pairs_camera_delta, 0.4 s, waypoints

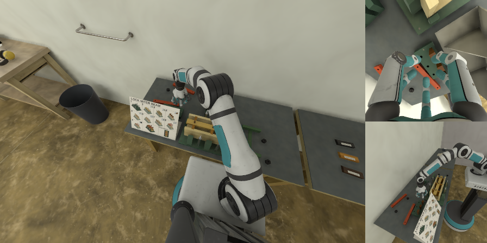R -18 -153 965, 0 51 86, -98 -19 11, 48, tips 0 -32 147, 31 -10 146, 19 26 147, -19 26 147, -30 -10 147. Base. Camera 949, 0 -50 -86

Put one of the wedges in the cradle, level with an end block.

position x=-32 y=+1 z=+8 rotation rx=+0.2 ry=-15.1 rz=-26.0 thumb thumb_x=+0 thumb_y=+0 thumb_z=+0 index index_x=+0 index_y=+0 index_z=+0 middle middle_x=+0 middle_y=+0 middle_z=+0 ring ring_x=+0 ring_y=+1 ring_z=+0 little little_x=+0 little_y=+0 little_z=+0
